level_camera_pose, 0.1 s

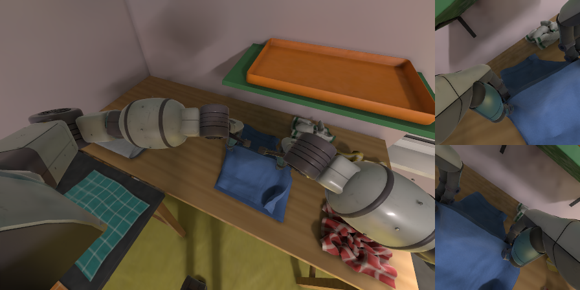R 235 528 323, 0 100 -1, 43 1 90, 0, tips 23 50 152, 31 71 154, 6 70 154. L 59 529 413, 0 100 -1, -43 -1 -90, 2, tips 23 -50 151, 29 -73 154, 6 -73 154. Base. Head 26 52. Camera 631, 0 78 62, 100 0 0
R559632331500600499543501590000t500500500i500500500m500500500 L515632353500600499457499410002t500500500i500500500m500500500 B500500500 E500500

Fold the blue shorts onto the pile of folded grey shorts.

R559631331500600499543501590000t502525489i498481492m501492496 L515632353500600499457499410000t502476490i500519493m500509496
